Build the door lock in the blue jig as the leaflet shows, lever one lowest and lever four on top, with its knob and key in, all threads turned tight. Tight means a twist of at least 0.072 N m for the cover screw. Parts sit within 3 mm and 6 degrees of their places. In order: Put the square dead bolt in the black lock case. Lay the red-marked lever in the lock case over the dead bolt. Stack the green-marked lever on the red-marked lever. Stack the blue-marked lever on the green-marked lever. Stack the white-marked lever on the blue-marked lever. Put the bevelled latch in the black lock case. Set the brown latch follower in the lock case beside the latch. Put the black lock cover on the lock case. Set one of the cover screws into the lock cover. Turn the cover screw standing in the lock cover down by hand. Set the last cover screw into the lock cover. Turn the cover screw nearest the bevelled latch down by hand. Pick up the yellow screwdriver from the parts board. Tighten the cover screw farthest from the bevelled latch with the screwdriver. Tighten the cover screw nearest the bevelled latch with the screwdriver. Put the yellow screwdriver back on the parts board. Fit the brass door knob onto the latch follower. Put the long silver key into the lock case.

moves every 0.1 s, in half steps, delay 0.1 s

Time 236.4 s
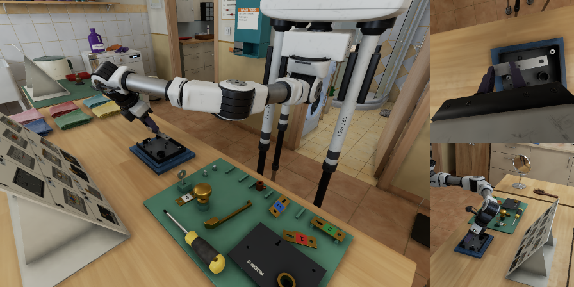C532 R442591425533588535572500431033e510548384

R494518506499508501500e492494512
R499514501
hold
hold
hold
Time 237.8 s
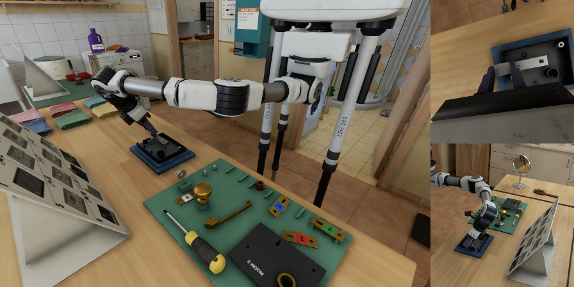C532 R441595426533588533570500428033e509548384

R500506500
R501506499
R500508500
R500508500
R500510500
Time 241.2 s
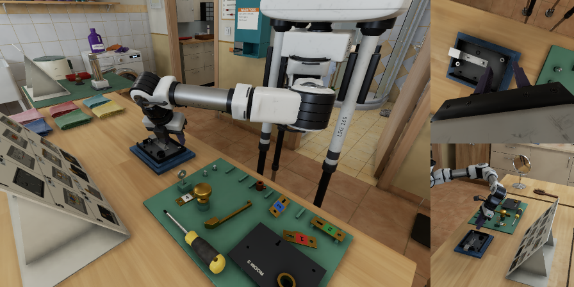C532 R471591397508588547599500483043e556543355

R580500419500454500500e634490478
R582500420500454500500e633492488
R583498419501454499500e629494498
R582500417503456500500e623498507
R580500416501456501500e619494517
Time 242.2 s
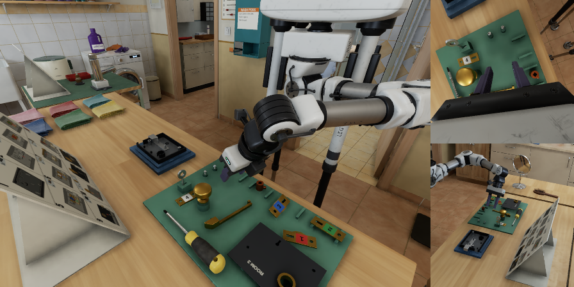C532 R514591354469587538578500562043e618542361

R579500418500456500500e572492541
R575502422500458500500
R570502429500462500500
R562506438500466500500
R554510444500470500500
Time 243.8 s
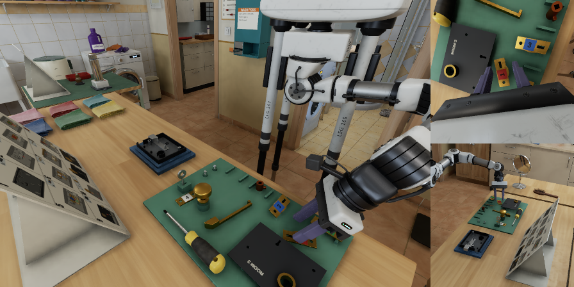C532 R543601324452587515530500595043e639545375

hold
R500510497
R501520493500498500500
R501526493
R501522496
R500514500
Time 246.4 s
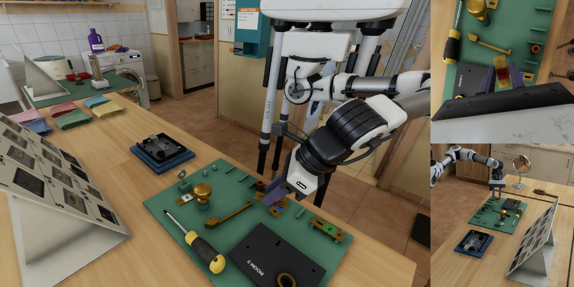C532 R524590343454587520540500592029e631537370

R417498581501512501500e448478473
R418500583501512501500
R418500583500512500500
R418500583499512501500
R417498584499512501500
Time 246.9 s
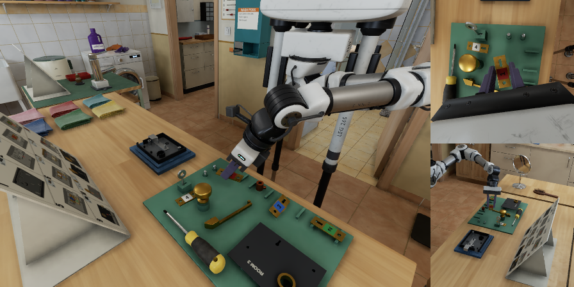C532 R503590364457587525550500587029e615531362

R418498583501512501500
R418500583501512501500
R418500583500512500500e406500477
R418498583500512500500e400512477
R417498581500512500500
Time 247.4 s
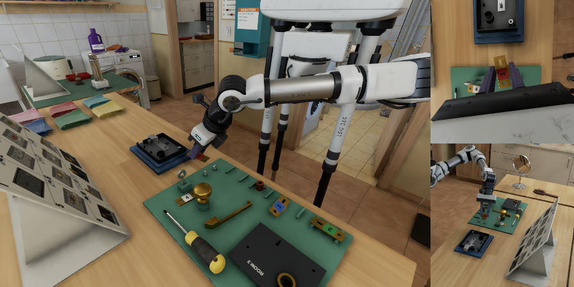C532 R481590386460587530559500580029e591530356

R420500581500512503500
R424500577500512503500
R432500571500510500500
R439502561500508500500
R446504554499508501500
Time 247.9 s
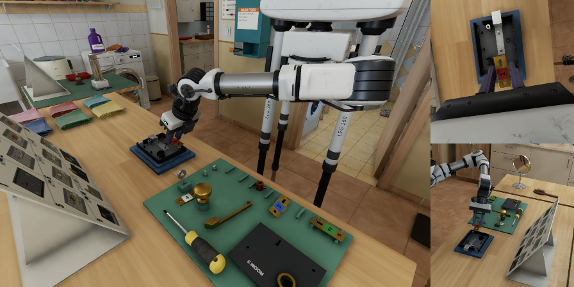C532 R462590406464587534567500574029e566529356

R456506546501506501500
R463510539501506501500
R471514530
R478516523500504500500
R488520513
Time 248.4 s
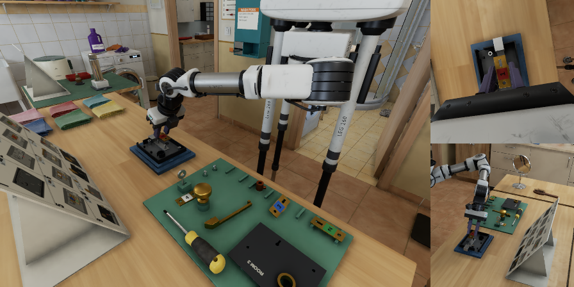C532 R451593416465586536571500570029e553531358

R494522506500502500500
R499514501
hold
hold
hold
hold
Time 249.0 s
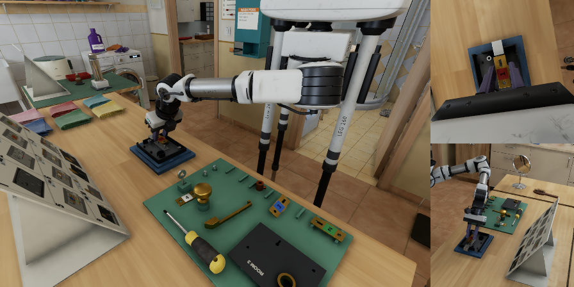C532 R450596417465586536572500569029e552533358

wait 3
R501500499
R503502497
R503506497
R501510499
R500512500
R499512501
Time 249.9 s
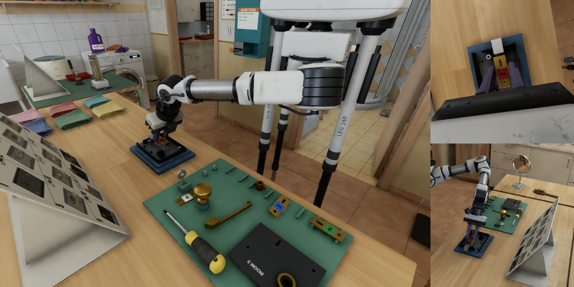C532 R450598417465586536572500569029e552533358

R499512501
R500512500
R500512500
R500510500
R500510500
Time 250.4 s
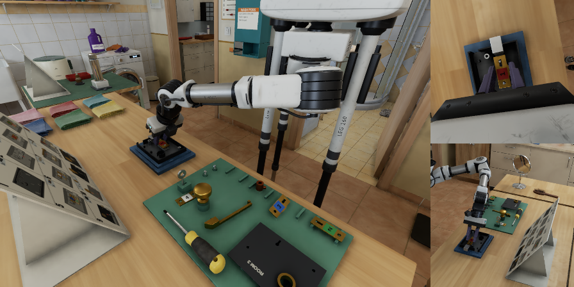C532 R450601417465586536572500569029e552535358

R500508500
R500506500
hold
hold
R500500500500500500510
R500500500500500500507
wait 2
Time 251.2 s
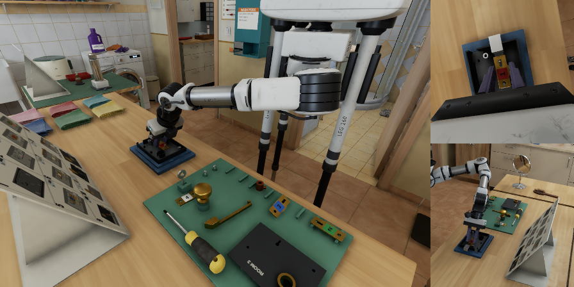C532 R450602417465586536572500569029e551535358

hold
hold
hold
hold
R504480496500500500505
R515460487
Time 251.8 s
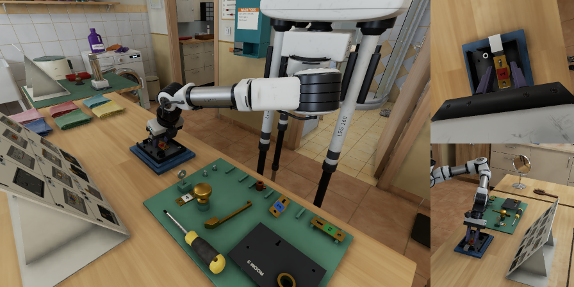C532 R450601417465586536572500569036e552535358

R543452466
R568458446
R583472430
R592488427499500499500
R594498424
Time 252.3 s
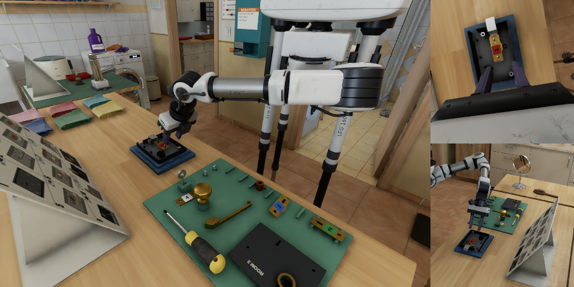C532 R468592403465587536572501570041e574533354

R594500424
R596502423e613514506
R594500424e609514513
R594500424
R596502426
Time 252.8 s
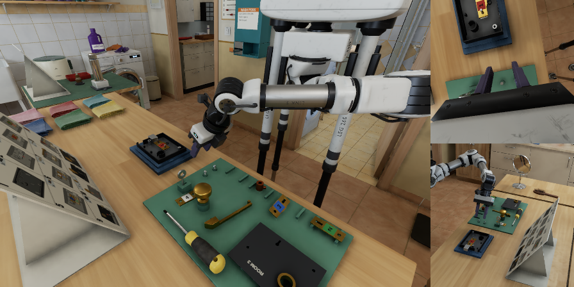C532 R492592383465587535572501570041e603537356

R594502424
R594502424
R594500424
R594500424
R594502424500500497500
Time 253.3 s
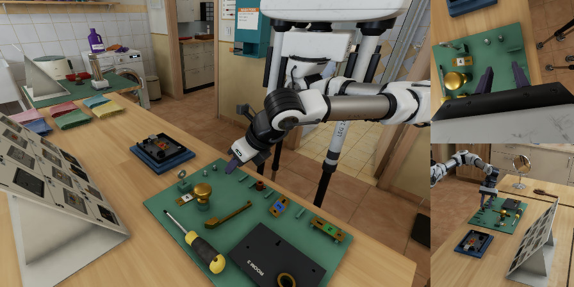C532 R517592364465587535572501570041e626544365

R594502424e552508533
R594502424
R593500426
R589500430
R582502434
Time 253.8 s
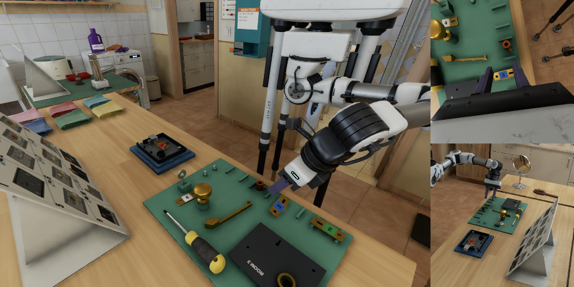C532 R541592345465587535572500570041e638547373

R572504442
R562506449
R551510458
R544512465e506500506
R533514474
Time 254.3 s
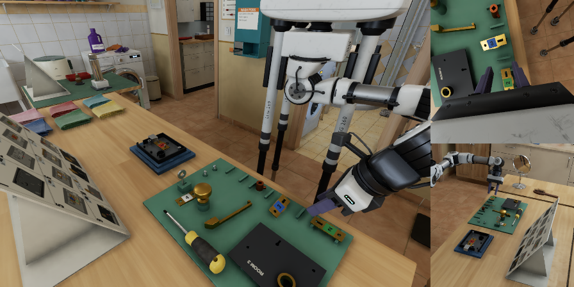C532 R557594332466587535572500570041e641550376

R525516480
R514522488
R506524494
R501516499
hold
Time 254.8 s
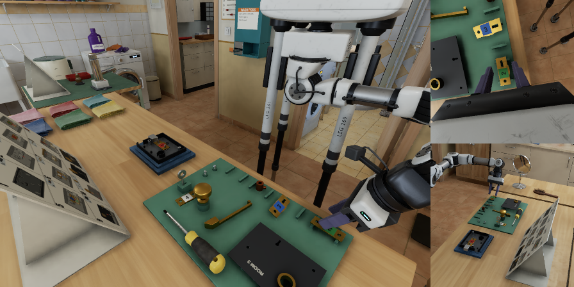C532 R561599329466587535572500570041e642552376

hold
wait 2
R500510500
R499520499
R497524500
R499522501
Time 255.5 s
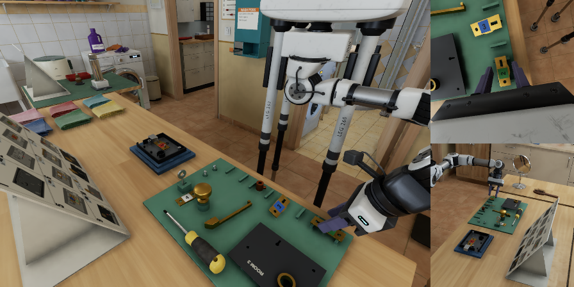C532 R561602329466587535572500570041e642553376

R500514500
hold
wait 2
R500498500500500500460
hold
R500500500
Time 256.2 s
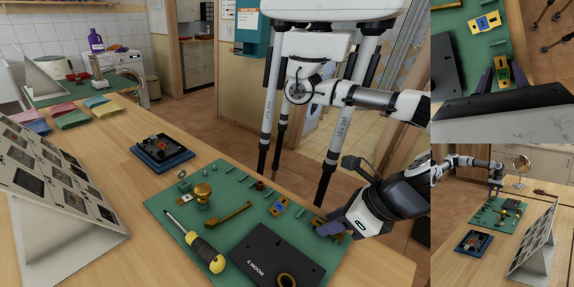C532 R561603329466587535572500570041e642554376

hold
hold
hold
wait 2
R499480501
R493456507
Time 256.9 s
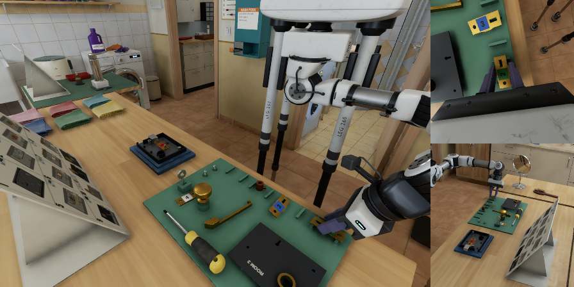C532 R561602329466587535572500570028e642554376

R468440525
R440442548
R419458564
R410476571e478476485
R407490574500502500500
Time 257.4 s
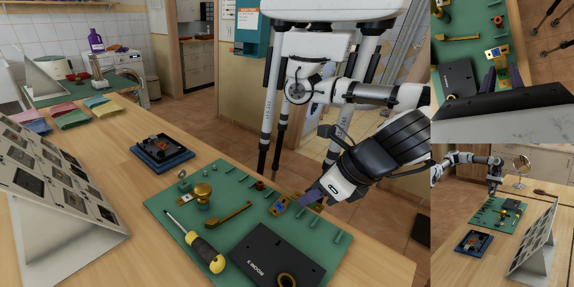C532 R545590342466587535572500570028e638546373

R406498576
R404500574
R404500574
R404500574e447478469
R404500577e437474468
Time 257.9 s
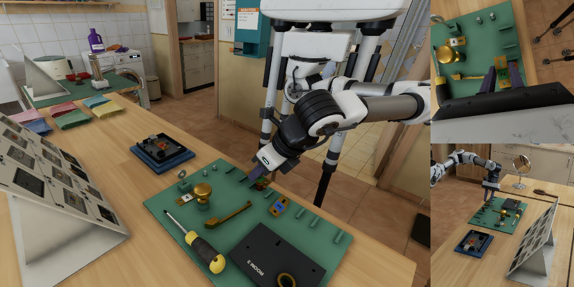C532 R520590361467588535572500569028e627542366

R406500576e430478466
R404500574
R403500573499498501500
R403498576
R404498577
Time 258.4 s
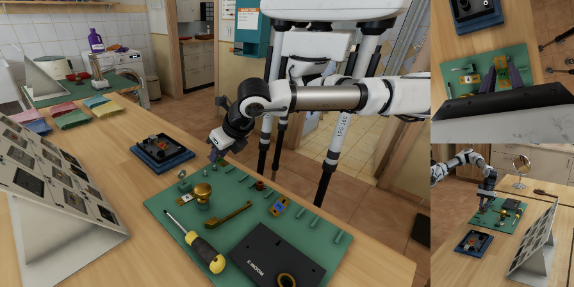C532 R495590381467588535572500569028e605536357

R404500574
R404500574
R404500574
R408500573
R414500567e398482511
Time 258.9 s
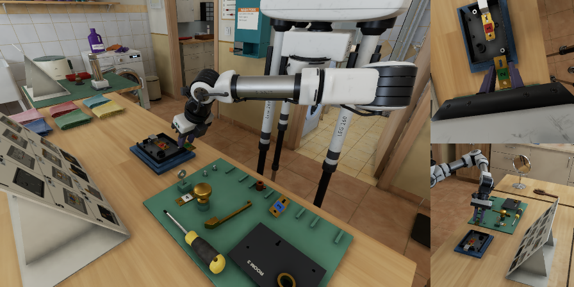C532 R471590401467588535572500569028e577531355

R424500560e411484515
R433504552e421490516
R443506542e434496514
R453510535e445500514
R464514529e461504509
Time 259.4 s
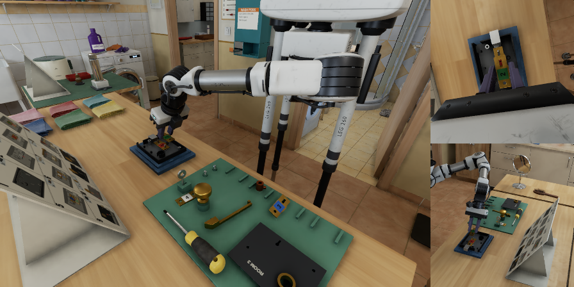C532 R454592414467588535572500569028e557529358

R474516522501500501500e468506508
R483520512
R492522506
hold
R500504500
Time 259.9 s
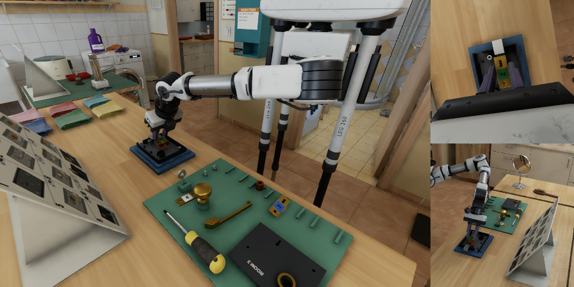C532 R450596417466587535572500569028e551531359

hold
hold
hold
R500500500
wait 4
R500502500
R500506500
R501510501
R501512501
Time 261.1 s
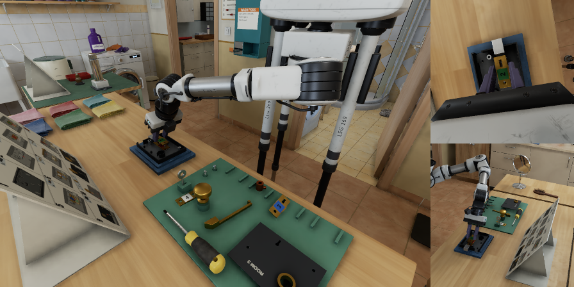C532 R450597417466587535572500569028e551531359

R500512500
R500512500
R500512500
R500512500
R500510500
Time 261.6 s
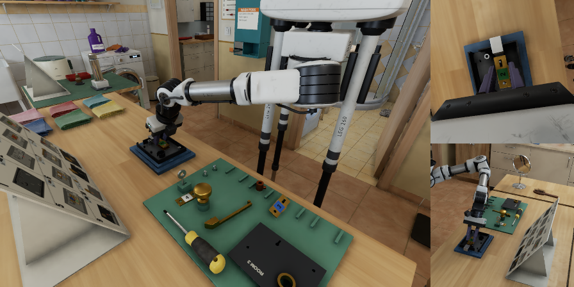C532 R450601417466587535572500569028e551533359

hold
R500502500
hold
hold
R500500500500500500510
R500500500500500500507
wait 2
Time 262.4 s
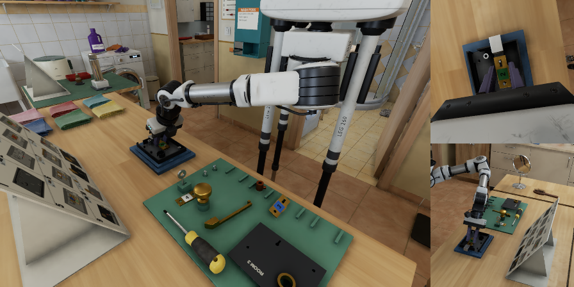C532 R450601417466587535572500569038e551533359

hold
hold
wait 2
R504482496500494500505
R512462487500484500500
R539456465500472500500e563478489
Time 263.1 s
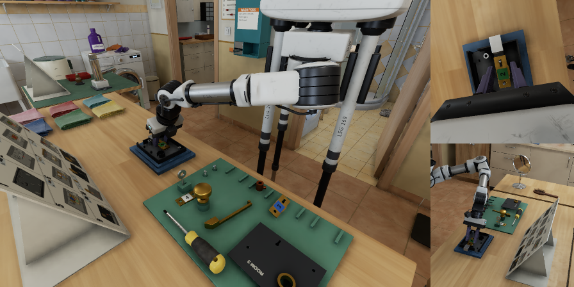C532 R451599416465587534570500571035e553530359

R565464440499460499500e596502475
R582478426500454500500e615504477
R587488423499454501500e620508484
R589496422499454501500e619500497
R589500422500452500500e619506503
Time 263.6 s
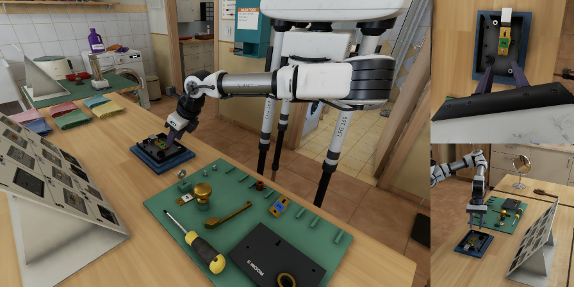C532 R469592400455587519540501592040e582530355

R590502420501452499500e616514509
R592500421500454500500e614508520
R592500421499454499500
R590500423499454499500
R592500421500454500500
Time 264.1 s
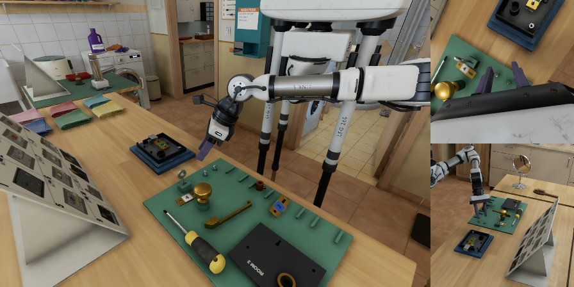C532 R493592380451587499498500600040e612530362

R593502423500454500500
R593502423500454500500
R592500424500454497500
R587500429500456497500e569526541
R581502436500460500500e562536537
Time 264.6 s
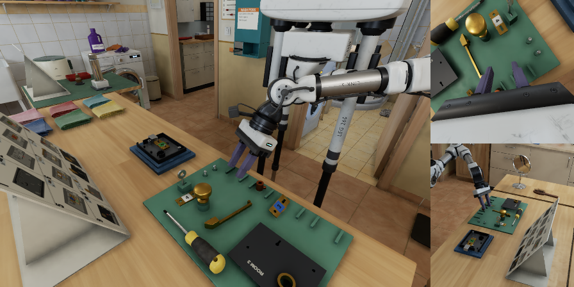C532 R517592360456587479458500591040e634530375

R571504443500466500500
R562506449499470499500
R551508458499474499500
R544512465500478500500
R535514472500482500500
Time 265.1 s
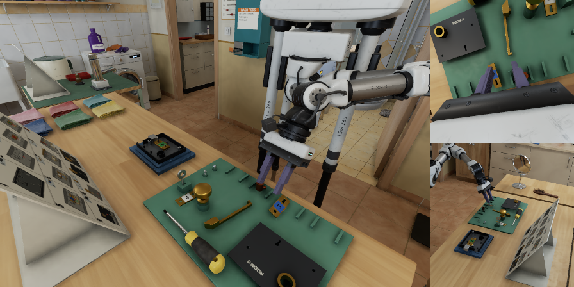C532 R534594347463587468434500575040e644533383

R525516480500484500500
R514520488500490500500
R506522494500494500500
R501516499
hold
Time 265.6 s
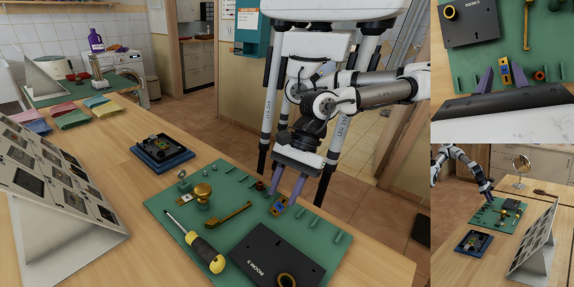C532 R538599343467587465427500568040e645535384

R500500500
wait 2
R502508504
R503516508500502500500
R502522507
R500524503
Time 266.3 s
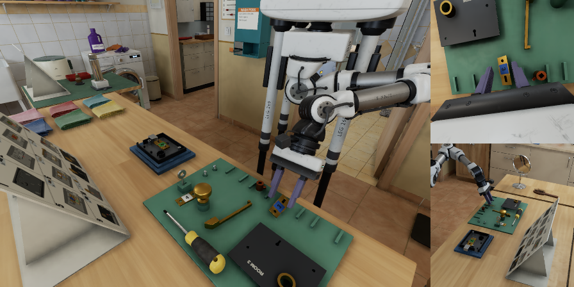C532 R539601344466587465427500569040e646536384

R500524500
R500522500
R500512500
hold
R500502500
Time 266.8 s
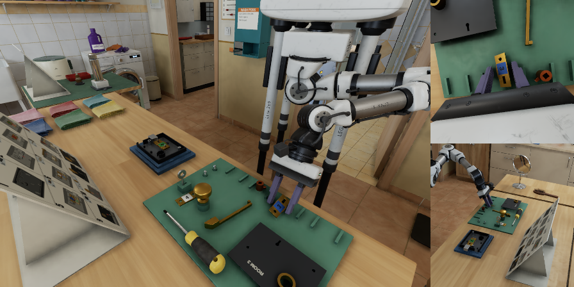C532 R539606345466587465428500569040e646538383

hold
hold
R500502500500500500496
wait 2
R501502499499500499496
hold
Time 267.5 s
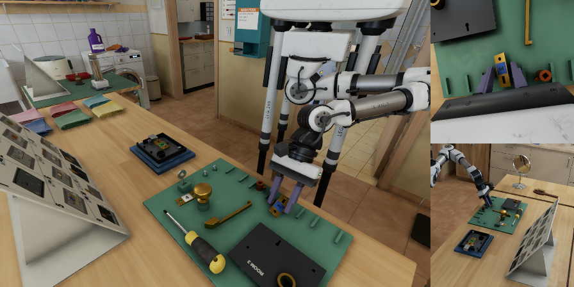C532 R539606345466587465428500569032e646539383

R500502497501500499496
R500502497501500499500
R500502497500500500496
R500502500
R500502500499500499496
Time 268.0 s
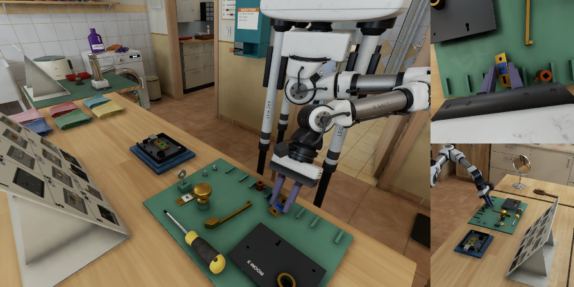C532 R539606344466587465428500569026e646539383

hold
hold
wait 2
R499498499
R494496494
R487496488
